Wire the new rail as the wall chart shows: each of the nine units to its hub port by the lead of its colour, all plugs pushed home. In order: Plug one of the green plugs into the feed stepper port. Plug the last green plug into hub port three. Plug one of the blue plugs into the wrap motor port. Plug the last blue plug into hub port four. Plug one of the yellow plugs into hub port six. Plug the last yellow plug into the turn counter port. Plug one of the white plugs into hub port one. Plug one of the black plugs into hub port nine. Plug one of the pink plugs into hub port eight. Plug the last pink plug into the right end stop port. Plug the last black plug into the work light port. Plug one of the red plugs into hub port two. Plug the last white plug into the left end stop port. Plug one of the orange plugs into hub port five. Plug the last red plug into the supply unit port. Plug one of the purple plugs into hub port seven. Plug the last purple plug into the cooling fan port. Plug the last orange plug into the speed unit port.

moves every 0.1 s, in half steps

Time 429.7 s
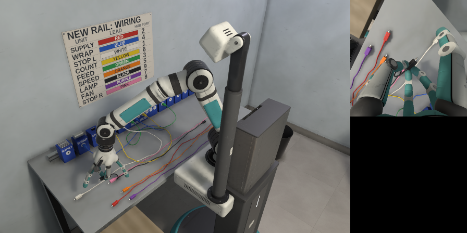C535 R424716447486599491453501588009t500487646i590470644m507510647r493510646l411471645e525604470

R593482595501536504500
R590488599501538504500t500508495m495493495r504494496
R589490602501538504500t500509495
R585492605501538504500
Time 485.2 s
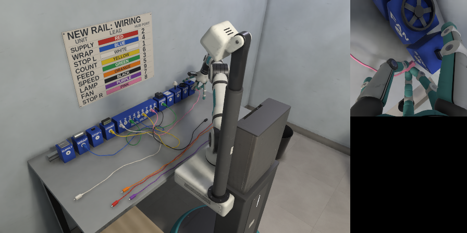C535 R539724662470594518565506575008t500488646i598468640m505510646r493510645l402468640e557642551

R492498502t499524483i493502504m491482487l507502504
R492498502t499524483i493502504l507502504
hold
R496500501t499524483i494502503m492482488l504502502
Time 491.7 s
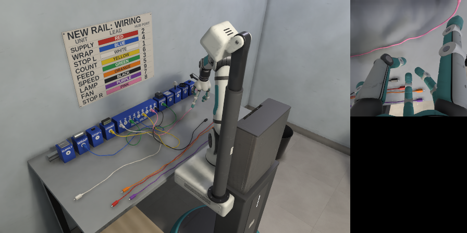C535 R543715611495599515597508476030t500477646i607466634m514519647r486519647l388463629e553607511

R504514406495560495500
R503518413497556495500
R503522421499550494500
R502524432499544494500
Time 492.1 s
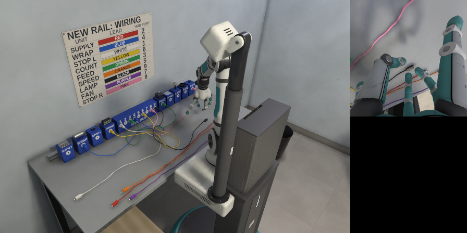C535 R544720591505599514579504438030t500477646i607466635m514519647r486519647l388463629e552602498

R503526444499538496500
R503528460501526498500
R502528475500516498500
R501518487
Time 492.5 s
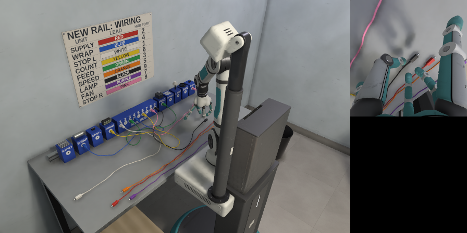C535 R544726582511599512564503423030t500477646i607466635m514519647r486519647l388463629e552601495

R501506496500502500500
hold
hold
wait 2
R502502500
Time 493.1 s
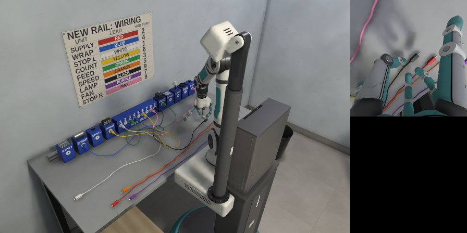C535 R544727582511599512563503422030t500477646i607466635m514519647r486519647l388463629e552601496

hold
hold
hold
R515516503500504500500t500502500i506498495m498497500r502498500
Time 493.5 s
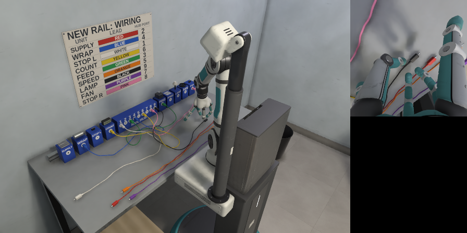C535 R545727582511599512563503422030t500477646i607466634m514519647r486519647l388463629e552601496

R526532504500508500500t500502499m498498499r501499499
R521538503500508500500t500505498i504499497m497496498r503496498l503501502
R511532502t500502500i503499497m499499500r501498500l499500500
R504522499t500501500m499498500r501499500l499500500
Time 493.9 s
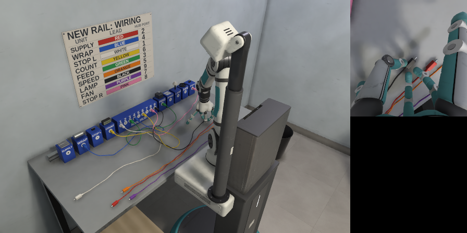C535 R548735582511599511559502420023t500481646i611464631m512516646r488516646l388464630e552603502

R500512500t500498501i502499498m500501501r499501501
R500504500t500502501m498498500r501498501
R500502500t500503501m497496500r501498501
Rt500504500r501498501
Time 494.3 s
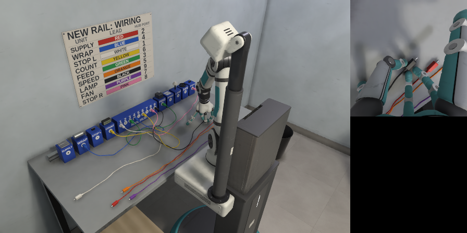C535 R548736582511599511559502420018t500483647i613463629m510514647r490514646l389464631e551603503

R500504500t500505500m497496500r502497501l498499498
Rt500505500m497496500
Rt500505500m497496500r501498501
Rt500501500m500499500r501497501
Rt500502499m499498499r499500500
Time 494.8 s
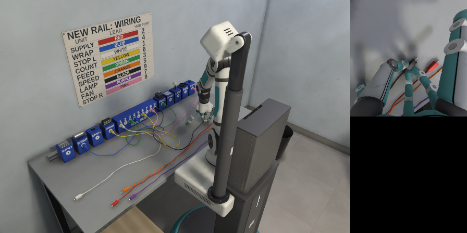C535 R548736582511599511560502420011t500487647i613463629m508511648r493511646l387463629e551603503

R502498501t500505497i499500501m497495497r501498499l501500501
R502490501t500509495i496501503m495493495r502496497l504501503
R500474500t500511494i493502506m494491494r504494496l507502506
R500462500t500507496m496494496r503496497l506502505
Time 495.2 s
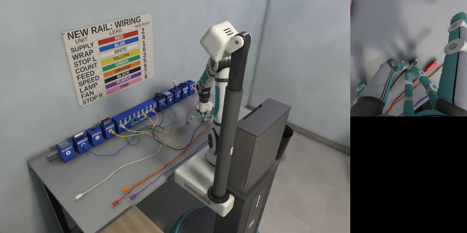C535 R548734582511599511559502420009t500488647i609464632m507510647r493510646l391464632e552603501

R500458500i494502505r503497498l506502505
R502462500i494502505l506502505
R501476498i494502505l506502505
Ri494502504l506502504
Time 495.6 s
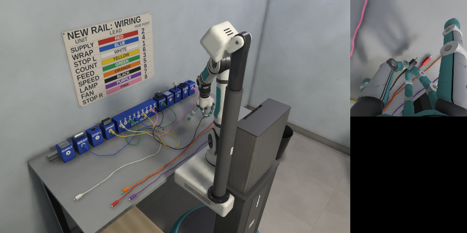C535 R548726582511599512560503420009t500488646i603467638m507510647r493511646l397466638e552601496

hold
R500500500
R502496501i496501502l504501502
R506480509499496502500i495502503l505502503
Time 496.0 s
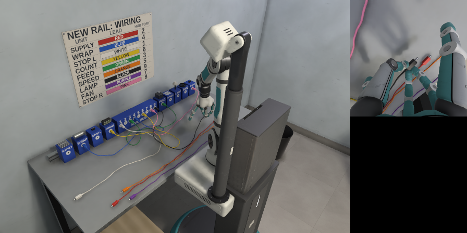C535 R549726582511599511560502420009t500488646i597468641m507510647r493511646l403468641e553601496

R513464519498490507500
R523456536497480511500i496502502l504502502
R528460547496470515500
R528468555495460520500t500508496i497501501m496493496r504496497l502501501
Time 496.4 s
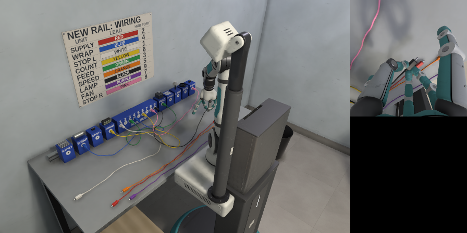C535 R552718590502600510570506429009t500488646i592471644m507510647r493511646l408470644e555602497

R526476557496454524500i497500501m495492495r504495496l503501501
R522484554498450525500t500509495i498500501m494491495r505494496
R517488552501448529500
R509492547503448530500
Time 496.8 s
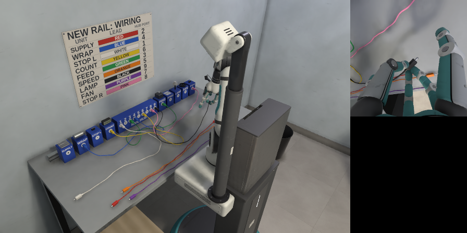C535 R556714602480598504589520459009t500488646i590471645m507510647r493510645l411471645e559606509

R505496544508448531500
R495498540511448530500
R488500536514450532500
R477500530516452533500
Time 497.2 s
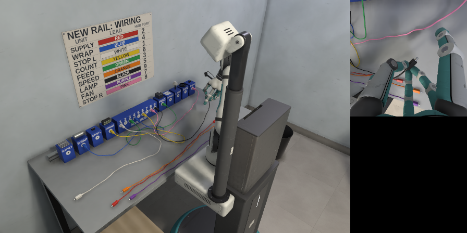C535 R555713610460592499591540493009t500488646i589471645m507510647r493510645l411471645e564613522

R468502528519454535500
R448504525521456534500
R429508521523460534500
R413512521519468528500
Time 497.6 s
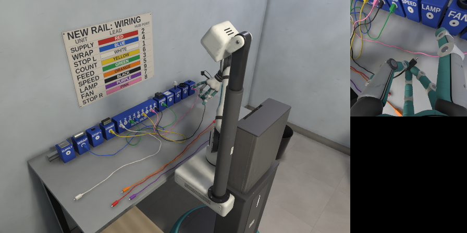C535 R543714617437577492571561534009t500488646i589471645m507510647r493510645l411471645e566620532

R407518525515480519500
R418526528509490510500
R440528531
R460528528
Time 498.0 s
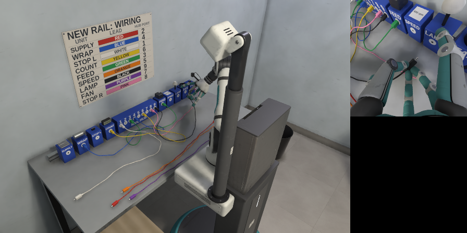C535 R525720624431572490561565545009t500488646i589471645m507510647r493510645l411471645e561627539

R472522521t500506497m496494496r503497498
R486512510
hold
R501498498
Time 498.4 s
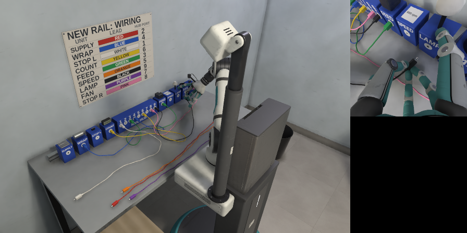C535 R521723627431572491562565545009t500487647i589471645m507510647r493510646l411471645e559630542

hold
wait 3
R499496496
hold
hold
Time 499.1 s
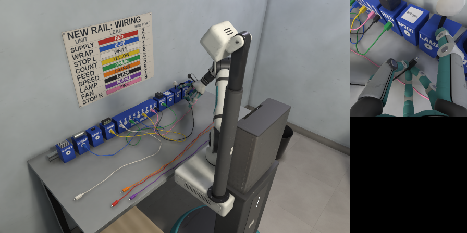C535 R521723627431572491562565545009t500487647i589471645m507510647r493510646l411471645e559630542

hold
R488498509t500505497i501500499m497494496r503498498l499499499
R476500520502500500500t500504498i503499498m498495497r502499499l496498498
R474506521t500503498i506498497l493498497
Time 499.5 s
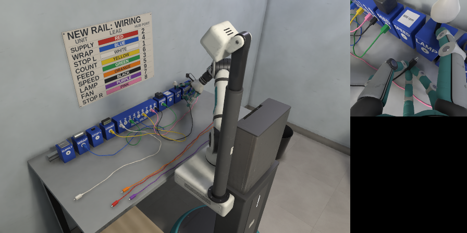C535 R518724630431572491562565545010t500487647i591470644m507510647r493511646l409470644e558632544

R479508515t500503499i508498496m498496498r501500500l492497496
R488510509i507498496l493498496
R493512504i506498497r500499499l495498497
R496506501502500501500i504498497r500499499l496499497
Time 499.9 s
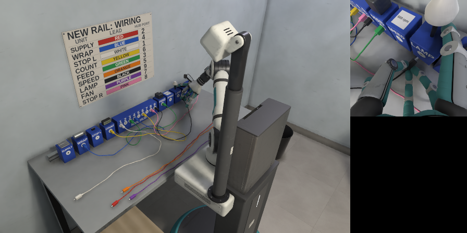C535 R515726632431572491562565545010t500487647i600468640m508510647r493511646l401468640e557635546

Ri503499498m498497498l496499498
R501498498i502499498l497499498
Ri503499498l497499498
R500498500
R495500503i502499498l498499498
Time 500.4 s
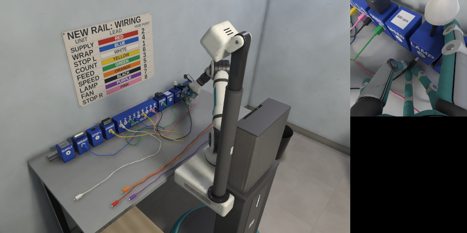C535 R515726632431572492561565545010t500487647i603466637m507510647r492511646l397467637e557635546

R491502506500502500500
R490500509i502500499
R492494508500500500500
R495492505498500499500
